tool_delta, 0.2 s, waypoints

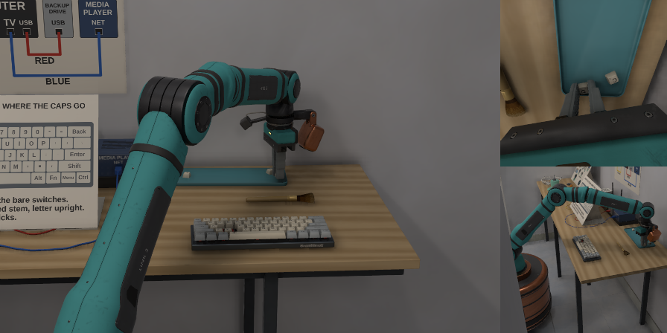R 81 703 1997, 0 100 -1, -30 1 95, 17. Base. Camera 1486, 0 33 95, 100 -1 0

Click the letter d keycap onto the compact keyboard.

R503495471499500497494 B500500500
